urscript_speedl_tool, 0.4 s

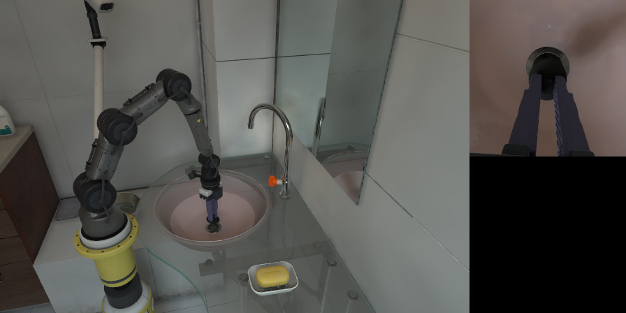R -97 778 907, -1 100 -1, 61 1 79, 13. Camera 1516, -1 50 86, 100 2 0

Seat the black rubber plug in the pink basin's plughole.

speedl(in_tool([0.000, 0.001, 0.080, 0.00, 0.00, 0.00]), a=5)
rq_move(218)
